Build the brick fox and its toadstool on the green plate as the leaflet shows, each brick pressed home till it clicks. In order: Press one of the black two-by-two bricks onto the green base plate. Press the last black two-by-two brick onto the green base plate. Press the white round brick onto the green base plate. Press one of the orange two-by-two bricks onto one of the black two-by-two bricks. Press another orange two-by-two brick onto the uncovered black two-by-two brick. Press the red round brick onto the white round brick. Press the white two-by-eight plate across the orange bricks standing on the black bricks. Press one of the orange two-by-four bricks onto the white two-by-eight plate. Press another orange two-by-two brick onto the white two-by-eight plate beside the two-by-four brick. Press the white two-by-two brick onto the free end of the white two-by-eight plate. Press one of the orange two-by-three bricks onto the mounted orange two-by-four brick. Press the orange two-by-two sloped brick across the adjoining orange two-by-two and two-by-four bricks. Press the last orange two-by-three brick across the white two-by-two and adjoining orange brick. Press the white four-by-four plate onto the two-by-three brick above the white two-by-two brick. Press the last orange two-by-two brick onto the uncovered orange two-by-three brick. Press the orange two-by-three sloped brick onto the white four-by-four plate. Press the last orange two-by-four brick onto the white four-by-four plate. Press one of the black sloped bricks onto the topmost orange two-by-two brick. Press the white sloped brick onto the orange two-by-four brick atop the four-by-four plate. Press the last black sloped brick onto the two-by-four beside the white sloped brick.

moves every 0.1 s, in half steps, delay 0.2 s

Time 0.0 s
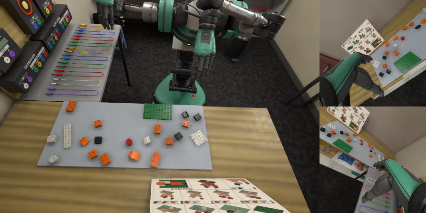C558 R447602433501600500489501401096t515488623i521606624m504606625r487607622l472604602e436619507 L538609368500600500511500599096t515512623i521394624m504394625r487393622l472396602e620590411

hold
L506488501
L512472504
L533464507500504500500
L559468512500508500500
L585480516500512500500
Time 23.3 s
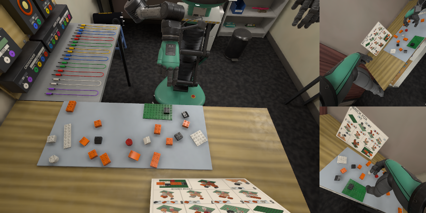C558 R514612352501600499496499400043t515518624i524575625m506576625r490541566l479539559e471594443 L615563382499600500536500593096t515512623i521394624m504394625r487393622l472396602e673570444

B528478505
R498500498500500498500 B532475507
B535473508
B537471508
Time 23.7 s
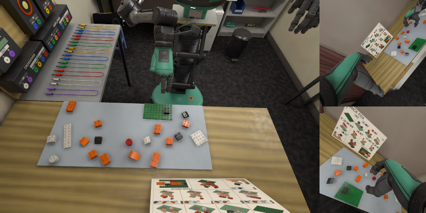C558 R507612342501600499497499400043t515518624i524575625m506576625r490541566l479539559e462594432 L607563373500600500535500594096t515512623i521394624m504394625r487393622l472396602e664570435

B540469508
B541468508
B542468508
B541468508
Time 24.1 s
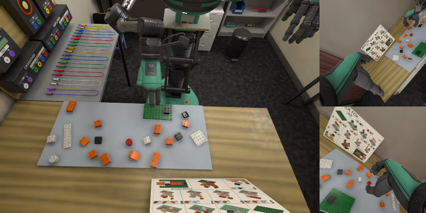C558 R496612326502600499500500400043t515518624i524575625m506576625r490541566l479539559e450594414 L596563359500600500533500594096t515512623i521394624m504394625r487393622l472396602e651570423

B541468509
B539469508
B537471508
B534474507
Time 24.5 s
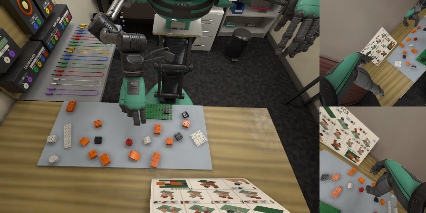C558 R485612308502600500502500400043t515518624i524575625m506576625r490541566l479539559e437594396 L584563344500600500530500595096t515512623i521394624m504394625r487393622l472396602e638570409

B530477506
B526480505
B521483505
B517487504
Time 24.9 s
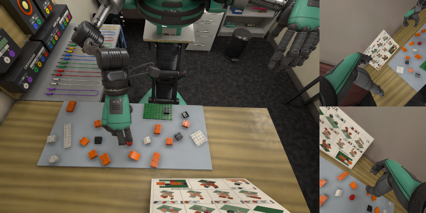C558 R476613292502600500504500400043t515518624i524575625m506576625r490541566l479539559e427594382 L574563330500600501528500596096t515512623i521394624m504394625r487393622l472396602e628570399

B511491502
B506495501
hold
hold
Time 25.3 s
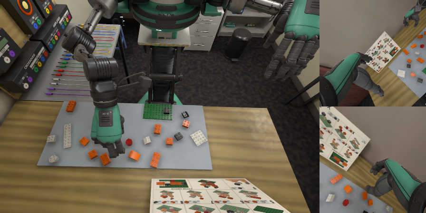C558 R473613287502600500505500400043t515518624i524575625m506576625r490541566l479539559e424594376 L571563326500600501528500596096t515512623i521394624m504394625r487393622l472396602e624570395

hold
hold
hold
hold
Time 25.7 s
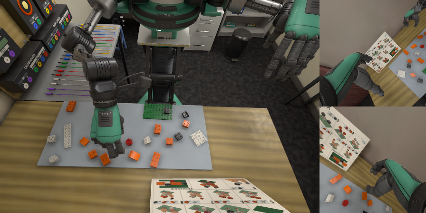C558 R474612288502600500505499400043t515518624i524575625m506576625r490541566l479539559e424594376 L571563327500600500528500596096t515512623i521394624m504394625r487393622l472396602e624570395

hold
hold
R504500503
R513510508
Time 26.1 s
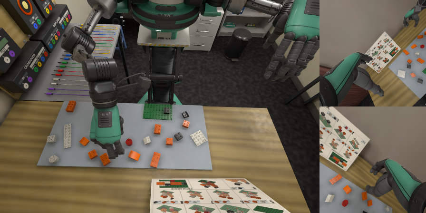C558 R473612287502600500505500400043t515518624i524575625m506576625r490541566l479539559e424594376 L571563326500600500528500596096t515512623i521394624m504394625r487393622l472396602e624570395

R526524514500498500500
R543538523500490500500
R556548529500482500500
R565556535500480502500
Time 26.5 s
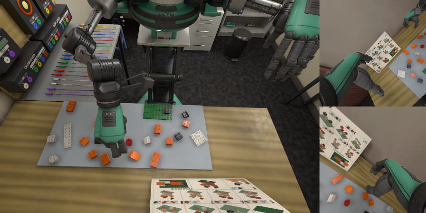C558 R479617290502600500508499400043t515518624i524575625m506576625r490541566l479539559e424597377 L571563326500600500528500596096t515512623i521394624m504394625r487393622l472396602e624570395

R571558538500480502500
R573562538500480500500
R571562538500482500500
R571562538500482500500
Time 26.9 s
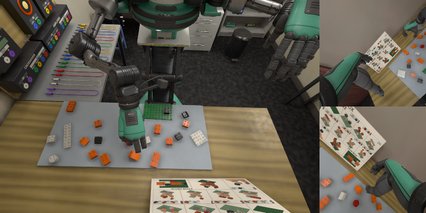C558 R491627297501600500521500402043t515518624i524575625m506576625r490541566l479539559e428603379 L571563326500600500528500596096t515512623i521394624m504394625r487393622l472396602e624570395

R573562538500482500500
R571562538500482500500
R571562538500482500500e527520506
R571562538500482502500
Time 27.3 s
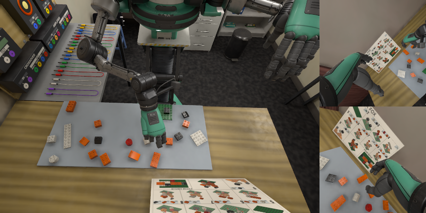C558 R506641305501600500533500406043t515518624i524575625m506576625r490541566l479539559e433609381 L571563326500600500528500596096t515512623i521394624m504394625r487393622l472396602e624570395

R569564537500480502500
R561562534500478500500
R552558529500480500500
R537548520500486500500
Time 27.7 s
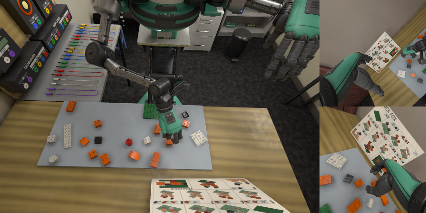C558 R521654313500600500546500411043t515518624i524575625m506576625r490541566l479539559e440613383 L571563326500600500528500596096t515512623i521394624m504394625r487393622l472396602e624570395

R524538514
R513526508
R506514503
hold
